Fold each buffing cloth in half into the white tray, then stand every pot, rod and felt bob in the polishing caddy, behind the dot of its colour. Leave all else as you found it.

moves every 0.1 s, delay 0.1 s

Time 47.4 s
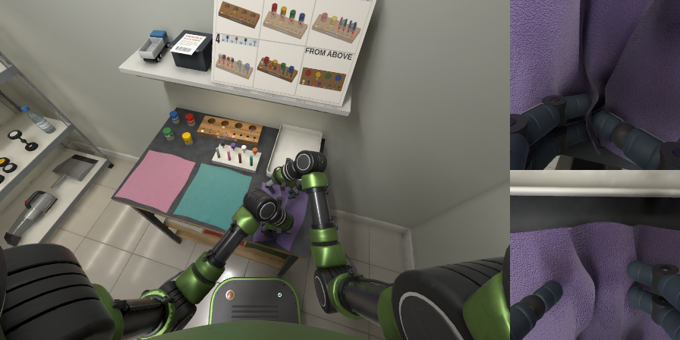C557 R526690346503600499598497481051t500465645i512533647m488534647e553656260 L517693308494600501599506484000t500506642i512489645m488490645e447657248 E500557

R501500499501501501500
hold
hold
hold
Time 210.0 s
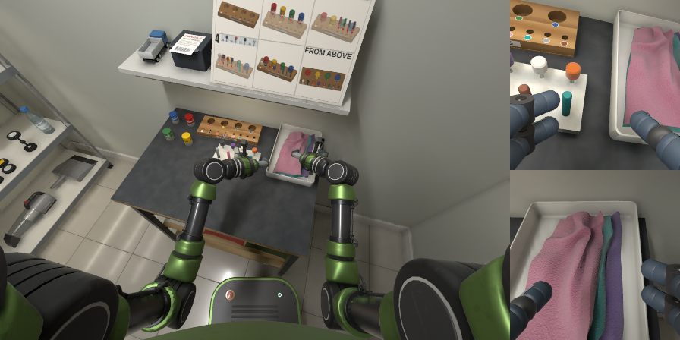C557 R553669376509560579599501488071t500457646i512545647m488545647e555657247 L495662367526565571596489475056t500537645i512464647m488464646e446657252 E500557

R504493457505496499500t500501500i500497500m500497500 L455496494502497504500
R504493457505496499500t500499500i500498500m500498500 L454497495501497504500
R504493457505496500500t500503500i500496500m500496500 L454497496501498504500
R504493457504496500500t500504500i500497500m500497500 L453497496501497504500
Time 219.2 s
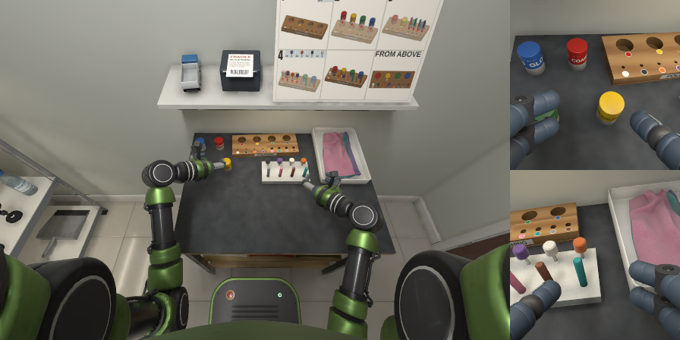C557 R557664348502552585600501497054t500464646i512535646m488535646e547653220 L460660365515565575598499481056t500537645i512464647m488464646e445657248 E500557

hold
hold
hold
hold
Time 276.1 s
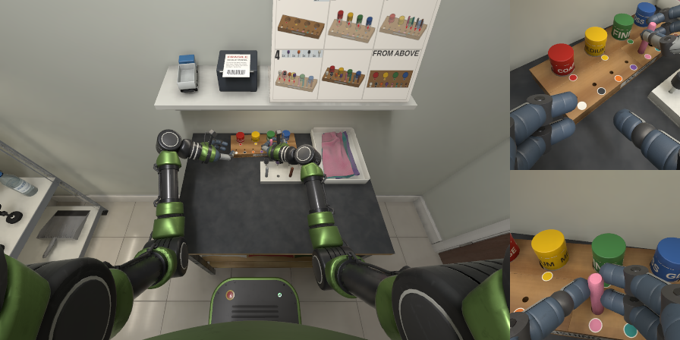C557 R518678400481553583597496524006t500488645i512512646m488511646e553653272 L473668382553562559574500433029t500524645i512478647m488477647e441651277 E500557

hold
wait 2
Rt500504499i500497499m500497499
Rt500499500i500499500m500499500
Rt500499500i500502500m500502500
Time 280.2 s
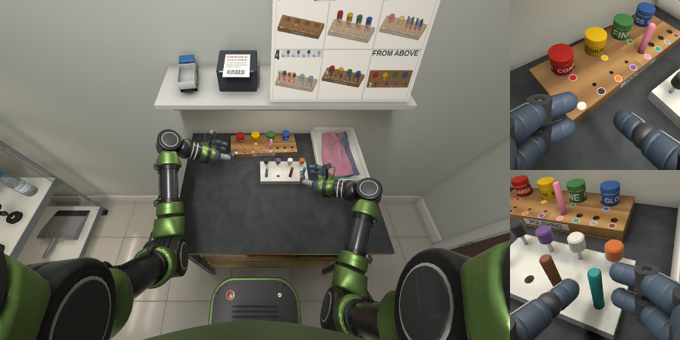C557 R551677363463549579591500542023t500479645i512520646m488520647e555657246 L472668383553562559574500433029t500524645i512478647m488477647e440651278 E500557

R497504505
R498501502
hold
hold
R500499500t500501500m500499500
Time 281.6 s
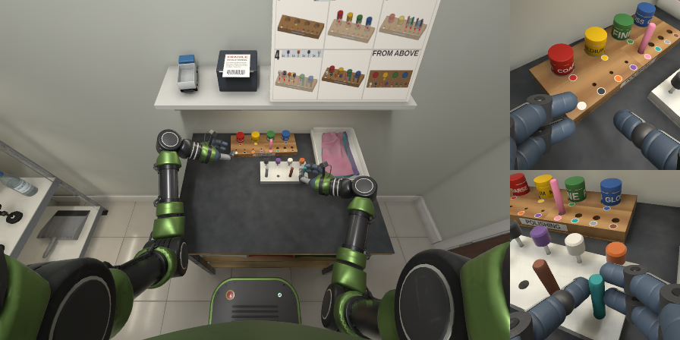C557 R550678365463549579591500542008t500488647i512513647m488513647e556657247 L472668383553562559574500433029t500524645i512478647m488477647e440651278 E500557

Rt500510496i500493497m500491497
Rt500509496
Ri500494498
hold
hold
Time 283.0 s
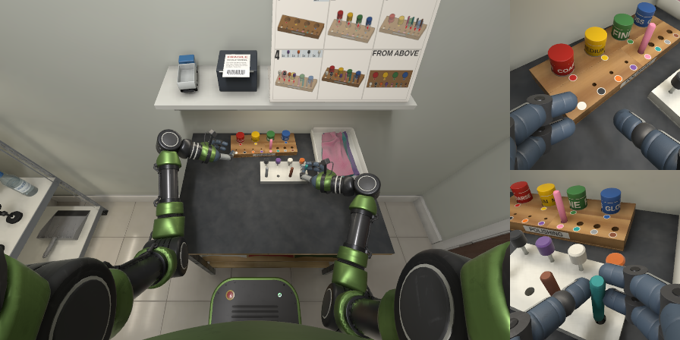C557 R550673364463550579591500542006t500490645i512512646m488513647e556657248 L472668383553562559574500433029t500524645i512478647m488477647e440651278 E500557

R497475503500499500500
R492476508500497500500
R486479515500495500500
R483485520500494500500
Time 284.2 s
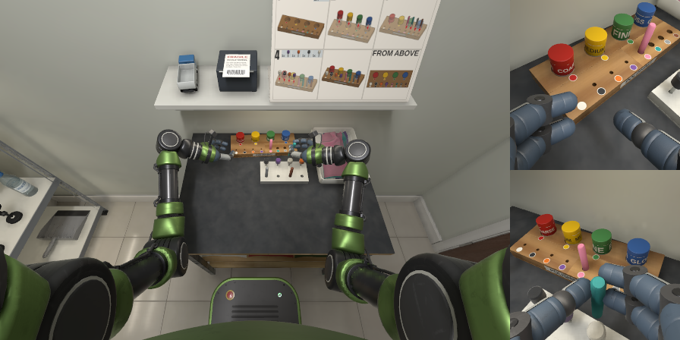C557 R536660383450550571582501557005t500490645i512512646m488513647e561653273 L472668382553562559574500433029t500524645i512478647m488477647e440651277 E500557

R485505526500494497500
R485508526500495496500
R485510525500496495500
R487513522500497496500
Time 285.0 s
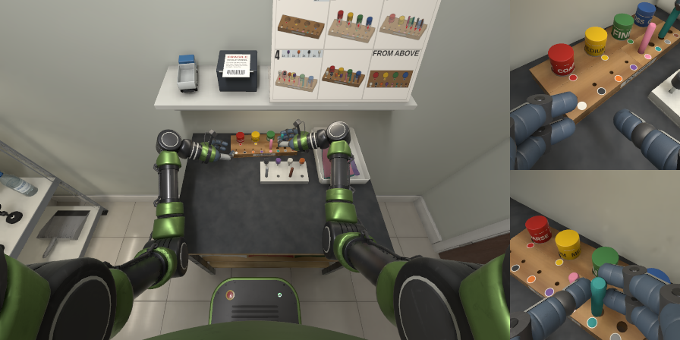C557 R527667398448554566576495564005t500490645i512511646m488513647e560647287 L473668382553562559574500433029t500524645i512478647m488477647e440651277 E500557

R498509502
hold
R500501500
Rt500507497m500491496
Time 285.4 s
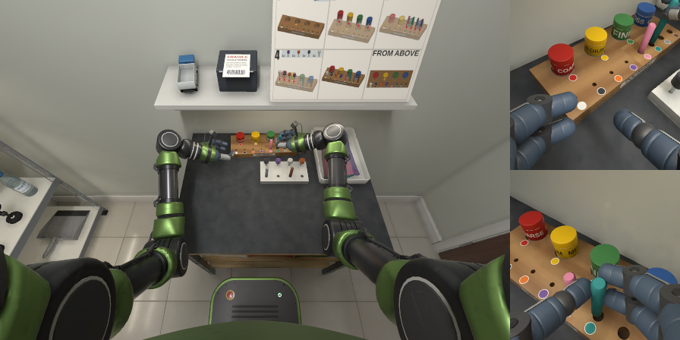C557 R526671400448554566577495564005t500490645i512511646m488513647e560646288 L473668382553562559574500433029t500524645i512478647m488477647e440651277 E500557

hold
hold
R500499499499500499500
R499499499499500497500
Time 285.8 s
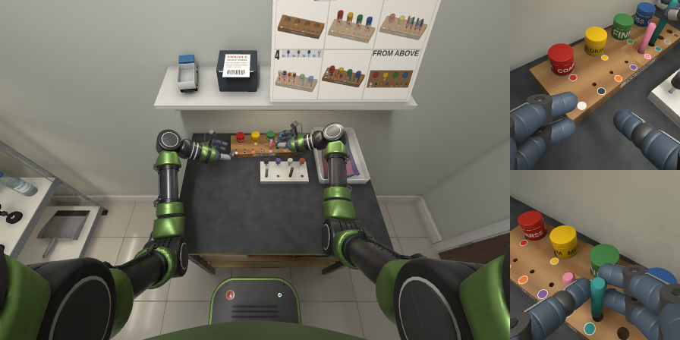C557 R526671400448554566577495564005t500490645i512511646m488513647e560646289 L473668382553562559574500433029t500524645i512478647m488477647e440651277 E500557

R498499500498500495500
R498499500498500494500
R498499500497500495500
R498499500498500496500
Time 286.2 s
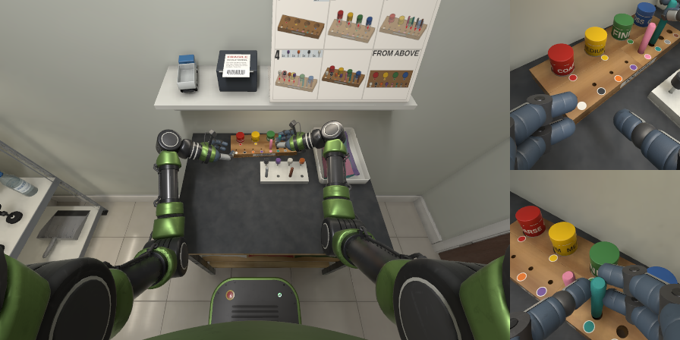C557 R526671400451558565576492564005t500490645i512511646m488513647e559646290 L473668382553562559574500433029t500524645i512478647m488477647e440651277 E500557

hold
hold
hold
R500500499
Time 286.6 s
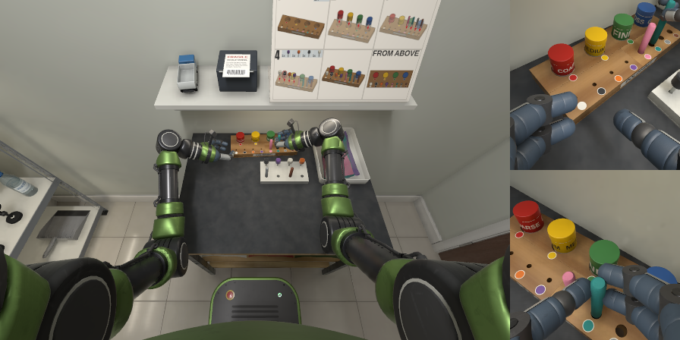C557 R526671401453561564576491564005t500490645i512511646m488513647e559645290 L473668382553562559574500433029t500524645i512478647m488477647e440651277 E500557

R500501499
R500502499
R500502499
R500503499
R500503499
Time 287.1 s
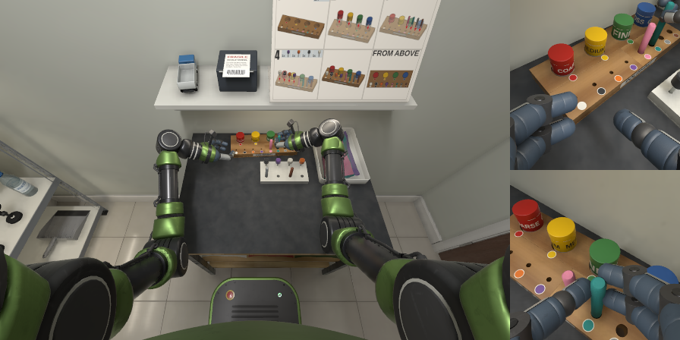C557 R526672401453561564576491564005t500490645i512511646m488513647e559645290 L473668382553562559574500433029t500524645i512478647m488477647e440651277 E500557

R500505499
R500506499
R500507498
R500508498
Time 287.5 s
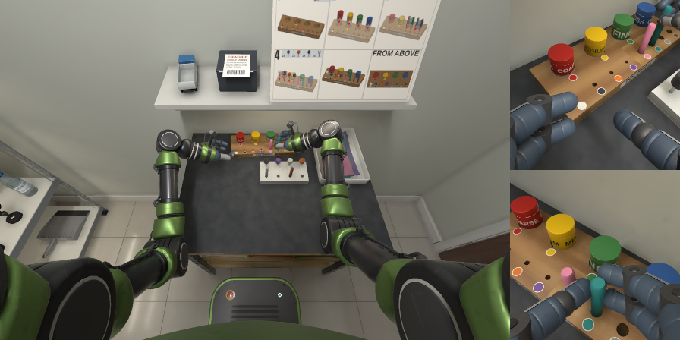C557 R526674401452560564576491565005t500490645i512511646m488513647e559646290 L473668382553562559574500433029t500524645i512478647m488477647e440651277 E500557

R500507499
R500506499
R500504499
R500503499
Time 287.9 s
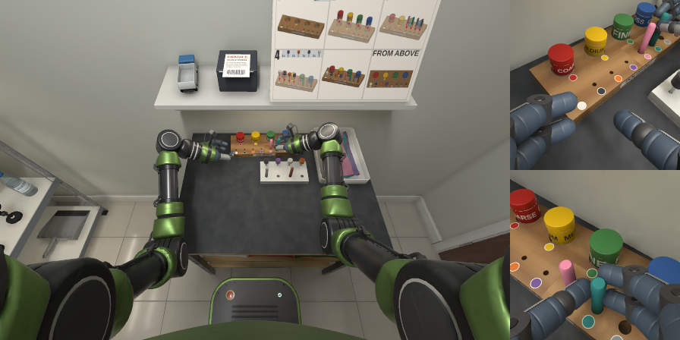C557 R526677400452560564576491565005t500490645i512511646m488513647e559646290 L473668382553562559574500433029t500524645i512478647m488477647e440651277 E500557

hold
hold
hold
Rt500505498i500496498m500493497
Rt500502499i500499499m500498499
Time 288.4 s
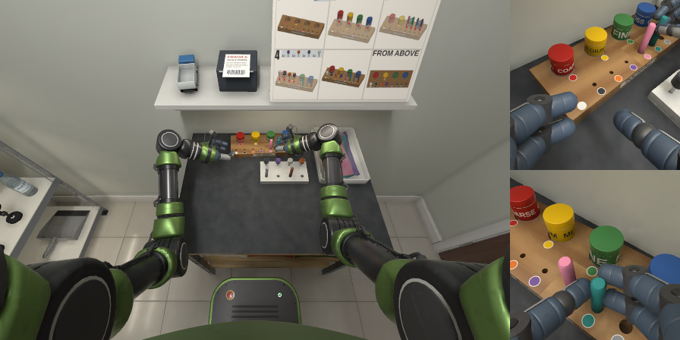C557 R526678400453560564576491565005t500490645i512511646m488513647e559646290 L473668382553562559574500433029t500524645i512478647m488477647e440651277 E500557

Rt500499500i500501500m500501500
Rt500498500i500502500m500502500
Rt500497500i500503500m500503500
Rt500496500i500504500m500504500
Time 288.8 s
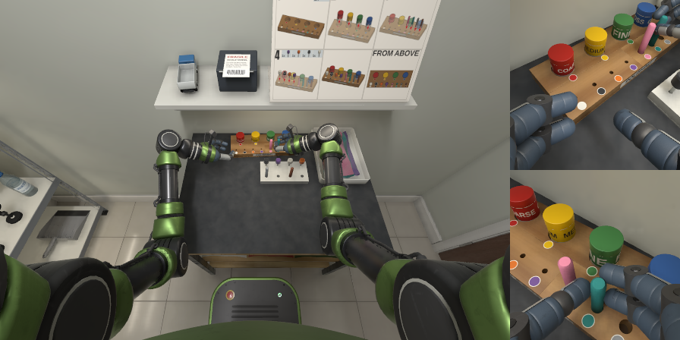C557 R526678400453560564576491564009t500488645i512513646m488515647e559646290 L473668382553562559574500433029t500524645i512478647m488477647e440651277 E500557

Rt500493500i500506500m500505500
Rt500494500m500503500
hold
Rt500498500
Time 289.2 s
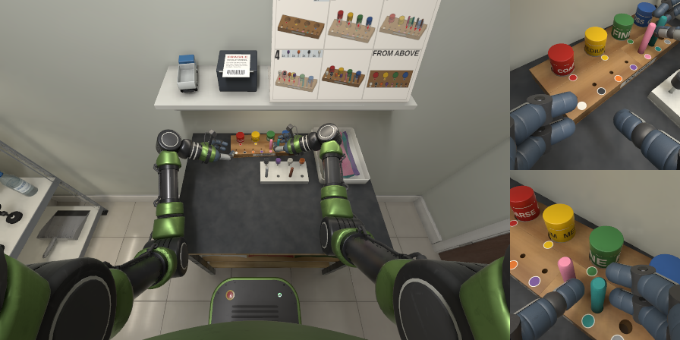C557 R526678400453560564576491564021t500481645i512519646m488519647e559646290 L473668382553562559574500433029t500524645i512478647m488477647e440651277 E500557

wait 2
R502497498
R503494497
R506489494
R507484491
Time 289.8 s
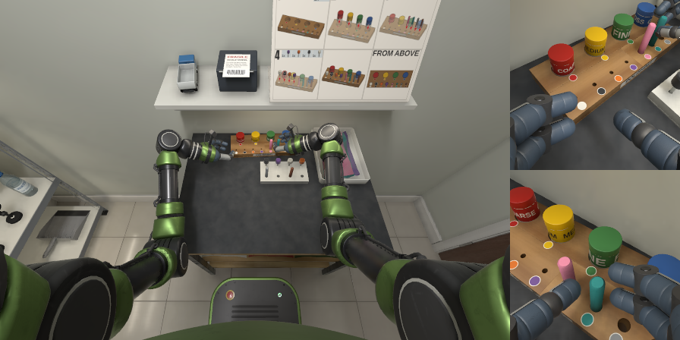C557 R526676400453561564576491564022t500480645i512519646m488519647e559646289 L473668382553562559574500433029t500524645i512478647m488477647e440651277 E500557

R506482486501501501500
R502483482501502503500t500498500i500502500m500502500
R497486477502505507500
R493487474503508510500
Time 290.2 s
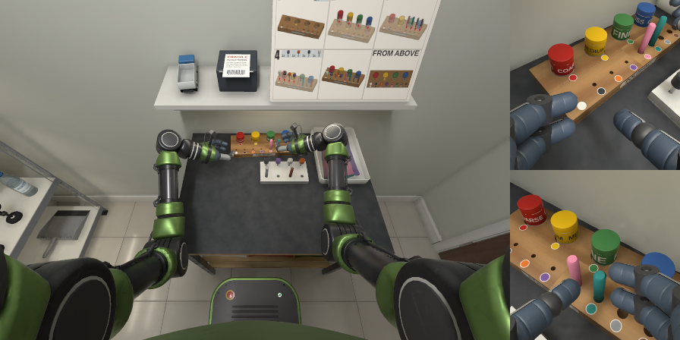C557 R528671396452559565577492563024t500479645i512520646m488520647e559648286 L472668382553562559574500433029t500524645i512478647m488477647e440651277 E500557

R490491470504510511500
R489493468505511510500
R487496466505511507500
R486498465505510505500
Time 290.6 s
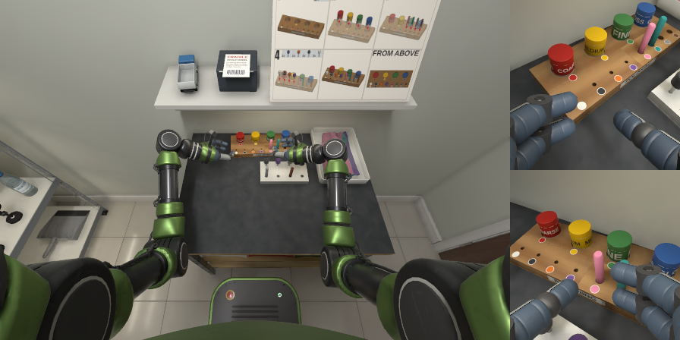C557 R524668385455550574585500552026t500478645i512521646m488521647e557654267 L472668382553562559574500433029t500524645i512478647m488477647e440651277 E500557

R484499464505510503500
R483500463505510503500
R483500464505510503500
R485500464505509502500
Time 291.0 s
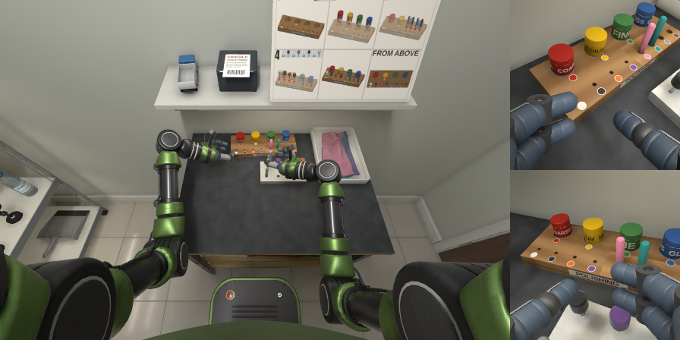C557 R519668373463544582591500541026t500478645i512521646m488521647e555657249 L473668382553562559574500433029t500524645i512478647m488477647e441651277 E500557

R487505465505508502500
R489511467505507502500
R491519474504506502500
R492523483503504501500t500501500m500499500
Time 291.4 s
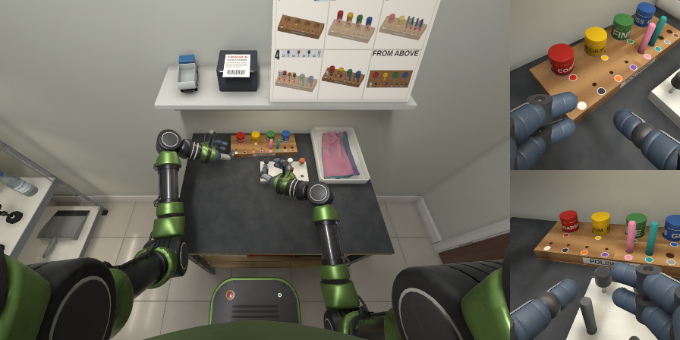C557 R515671362470538587595500533026t500478645i512521646m488521647e556656233 L473668383553562559574500433029t500524645i512478647m488477647e441651278 E500557

R494523496t500504499i500498500m500496499
R495519506t500502500m500498500
R496513511t500503499m500497499
R497508510t500499500m500501500
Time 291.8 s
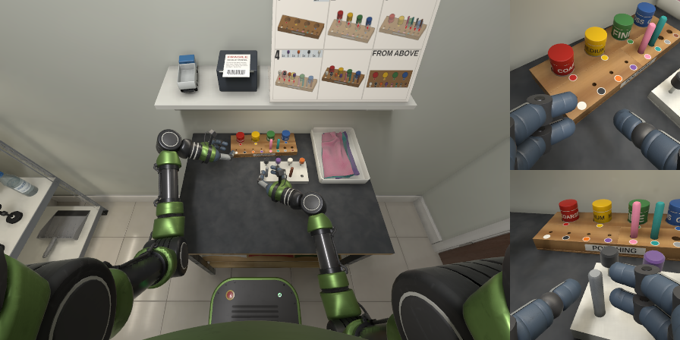C557 R513678363471537588595500531021t500481645i512519646m488518646e557656233 L473668383553562559574500433029t500524645i512478647m488477647e440651278 E500557

R498503506m500501500
hold
hold
hold
hold
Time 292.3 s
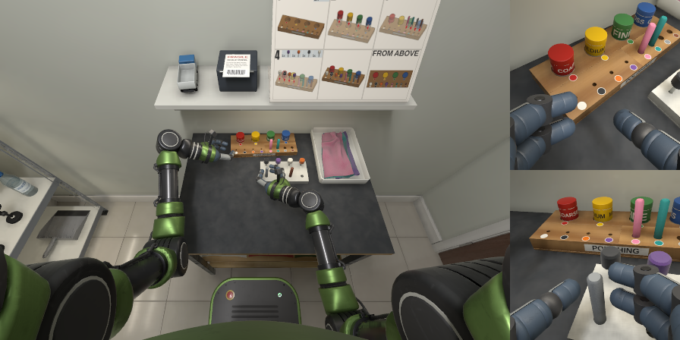C557 R512679364471537588595500531022t500480645i512519646m488519646e556656235 L473668383553562559574500433029t500524645i512478647m488477647e441651278 E500557

Rt500501500m500499500
Rt500504499i500497499m500497499
R501499498t500504500i500496500m500496500
Rt500503501m500496501
Rt500503501i500497501m500496501
R500500499t500504500i500496500m500495500
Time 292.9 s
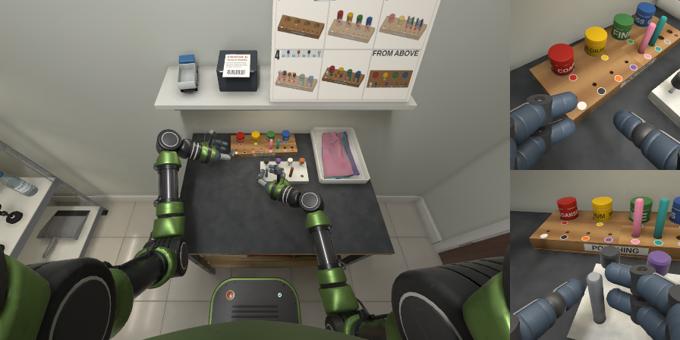C557 R512679364471537588595500531015t500483645i512516646m488515647e556656235 L473668383553562559574500433029t500524645i512478647m488477647e441651278 E500557

Rt500505500i500496500m500494500
Rt500505500i500495500m500494500
Rt500499500i500496500m500499499
Rt500503498i500499499m500497498
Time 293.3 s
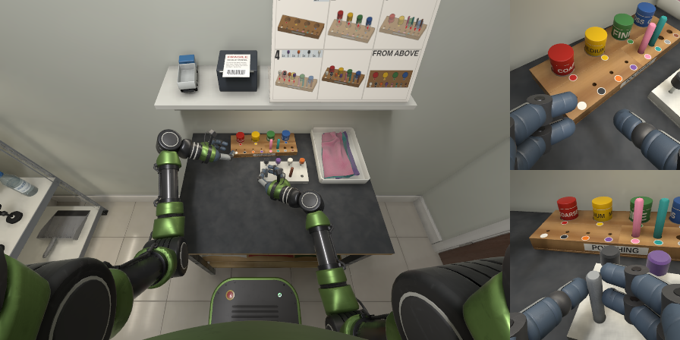C557 R512679364471537588595500531008t500487646i512512647m488512648e556656235 L473668383553562559574500433029t500524645i512478647m488477647e441651278 E500557

Rt500506497i500497498m500495497
Rt500510496i500496498m500493497
Ri500495498m500492498
hold
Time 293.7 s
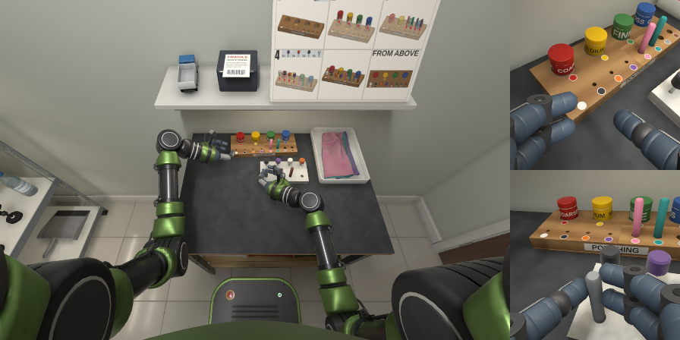C557 R512679364471537588595500531007t500488645i512512646m488511646e556656235 L473668383553562559574500433029t500524645i512478647m488477647e440651278 E500557

Rm500492497
Ri500494498
hold
hold
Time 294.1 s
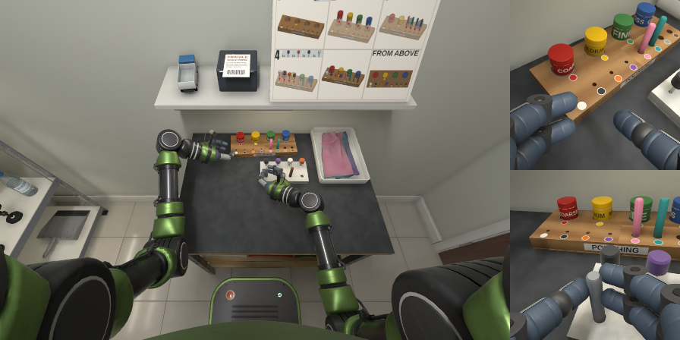C557 R512679364471537588595500531007t500488645i512512646m488511647e556656235 L473668383553562559574500433029t500524645i512478647m488477647e440651278 E500557

R500497499
R500495499
R500492499
R500490499
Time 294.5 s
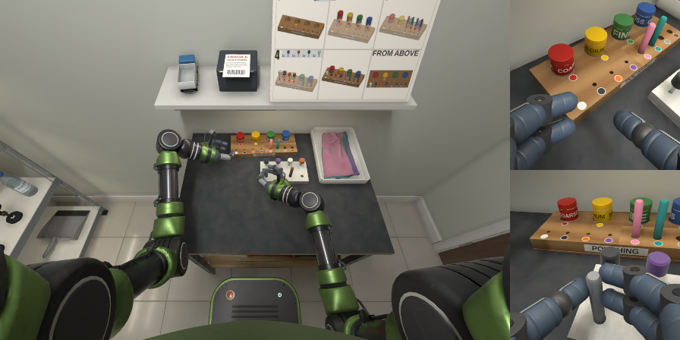C557 R512678364471537588595500531007t500488645i512512646m488511647e556656235 L473668383553562559574500433029t500524645i512478647m488477647e440651278 E500557

R500488499
R500486499
R500481500
R500477500
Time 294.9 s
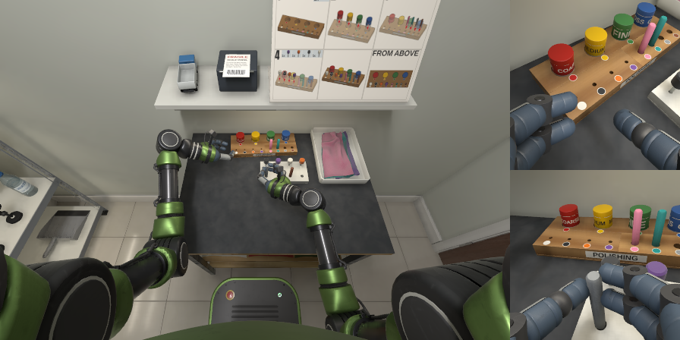C557 R512673364471537588595500531007t500488645i512512646m488511647e556656235 L473668383553562559574500433029t500524645i512478647m488477647e440651278 E500557

R501474501
R503474503500499500500
R507475511499496500500
R511478518499494500500
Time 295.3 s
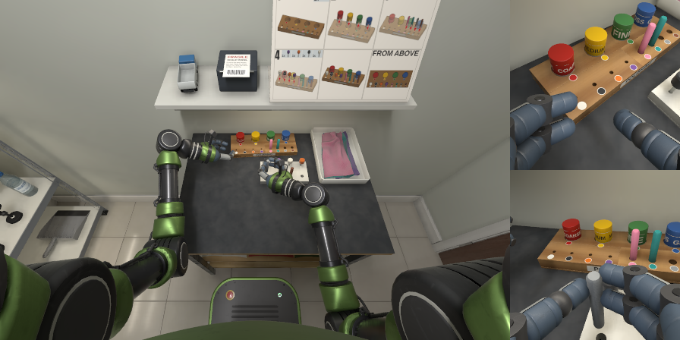C557 R513665366470538588595500532007t500488645i512512646m488511647e556657237 L473668383553562559574500433029t500524645i512478647m488477647e441651278 E500557

R515484522498492499500
R517491522498491499500
R520495522498491499500
R522497522498491499500
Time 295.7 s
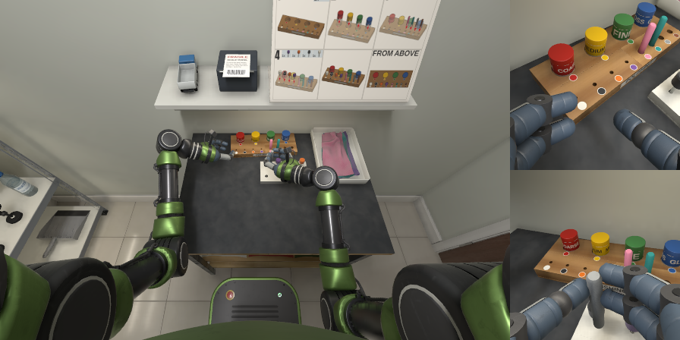C557 R518661373462540583591500542007t500488645i512512646m488511647e555657249 L473668383553562559574500433029t500524645i512478647m488477647e441651278 E500557

R523498523498491499500
R523498523499491499500
R522499524499491499500
R519499525500491499500
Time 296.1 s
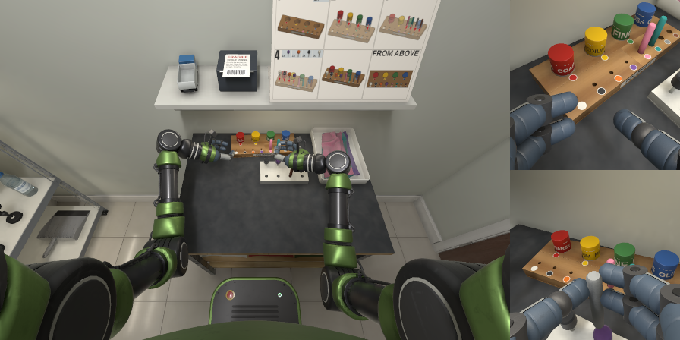C557 R526660381453542578586500552007t500488645i512512646m488511647e557655263 L473668382553562559574500433029t500524645i512478647m488477647e440651277 E500557

R517502526500492498500
R514504527500492497500
R512508528501492497500
R511511528501493496500
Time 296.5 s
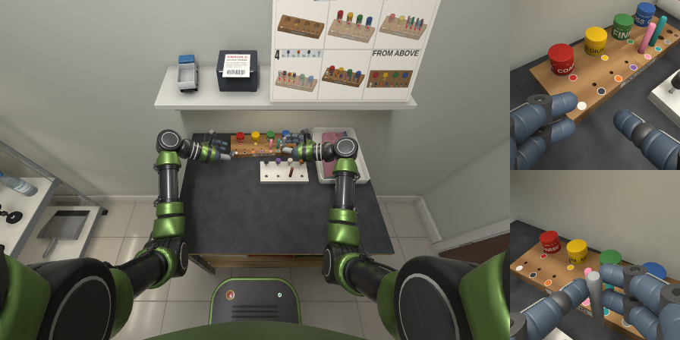C557 R531662391447543573580498560007t500488645i512512646m488511647e560652276 L472668382553562559574500433029t500524645i512478647m488477647e440651277 E500557

R510514525501495497500
R508515521501497497500
R506515515501498499500
R504515510
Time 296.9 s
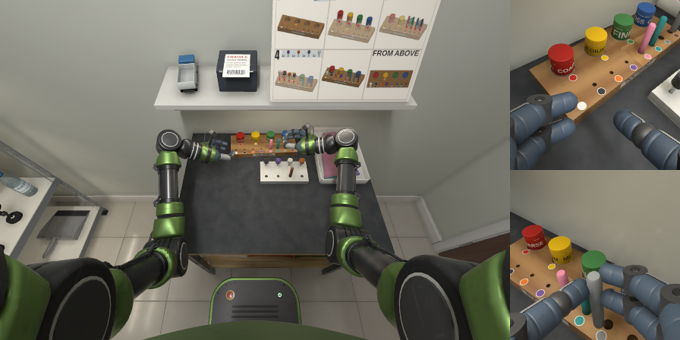C557 R534667399444543571577495564007t500488645i512512646m488511647e563648285 L472668382553562559574500433029t500524645i512478647m488477647e440651277 E500557

R503513506
R502509503
hold
R500501500
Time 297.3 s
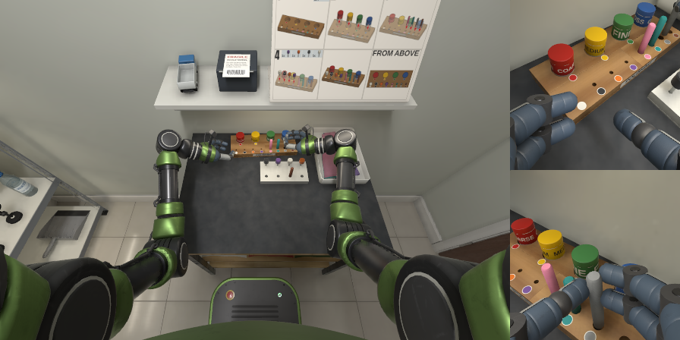C557 R535671400444543570576495564007t500488645i512512646m488511647e563647287 L472668382553562559574500433029t500524645i512478647m488477647e440651277 E500557

hold
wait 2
R500501499500500502500
R500502499500500504500
R501503499500500504500
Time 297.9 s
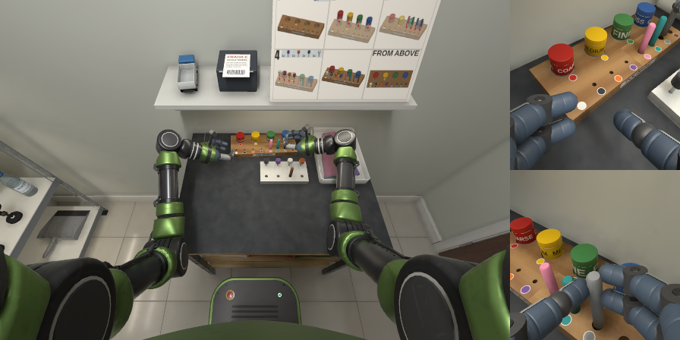C557 R535671401443543571577496564007t500488645i512512646m488511647e563646288 L472668382553562559574500433029t500524645i512478647m488477647e440651277 E500557

R500502499
R500502499
R500502499
R500502499
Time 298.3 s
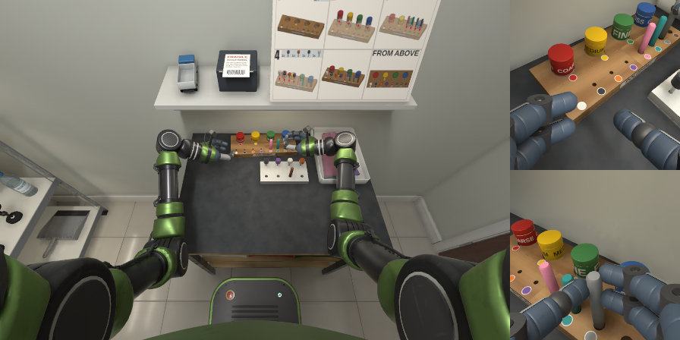C557 R535673401442541571577498564007t500488645i512512646m488511647e563646288 L472668382553562559574500433029t500524645i512478647m488477647e440651277 E500557

R500503499
R500505499
R500506499
R500507499
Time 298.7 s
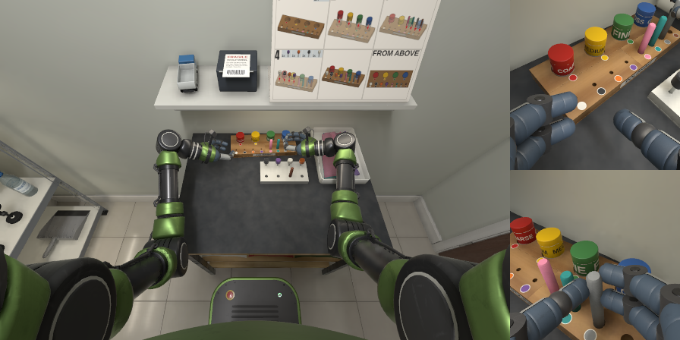C557 R535674401442541571577498564007t500488645i512512646m488511647e564646288 L472668382553562559574500433029t500524645i512478647m488477647e440651277 E500557

R500507499
R500507499
R500506499t500507498i500493497m500493498
R500505499
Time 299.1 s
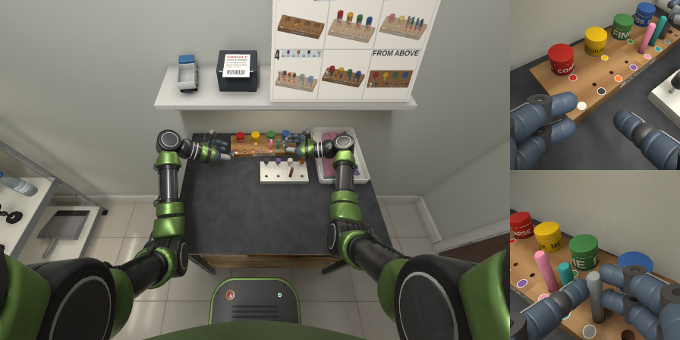C557 R535677401442541570577498564007t500488645i512512646m488511647e564646288 L472668382553562559574500433029t500524645i512478647m488477647e440651277 E500557

R500503499
hold
R500500499
hold
